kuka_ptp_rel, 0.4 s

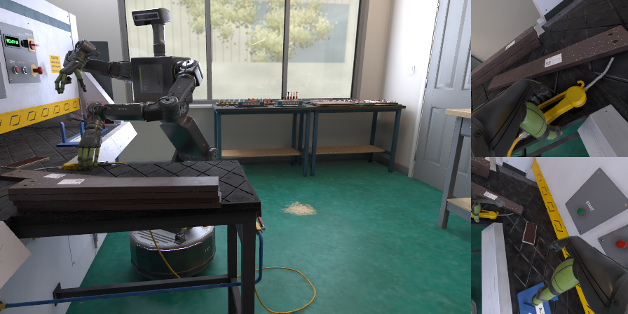R joints 111 66 -85 136 78 -91 74, 387 -228 288, -1 0 -100, 100 -9 -1, 96, tips 15 -12 123, 24 105 124, 6 106 125, -10 40 66, -22 39 60. L joints 60 17 -74 80 24 -89 99, 582 90 16, 6 -9 -99, -78 -62 1, 66, tips 15 -6 125, 21 -88 126, 4 -88 125, -12 -88 122, -28 -90 109. Torso joints 393. Base. Camera 1320 1182 359, -84 -47 -26, -49 87 0

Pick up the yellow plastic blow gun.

L: PTP_REL {A1 0.21, A2 0.00, A3 0.23, A4 0.09, A5 0.15, A6 -0.26, A7 -0.25}
L: GRIP(58.9)
L: SET_thumb({thumb_x -0.4, thumb_y -4.3, thumb_z -0.2})
L: SET_index({index_x 0.0, index_y 4.2, index_z 0.0})
L: SET_middle({middle_x 0.0, middle_y 4.9, middle_z 0.6})
L: SET_ring({ring_x 0.0, ring_y 4.8, ring_z 0.0})
L: SET_little({little_x 0.0, little_y 4.0, little_z -0.2})
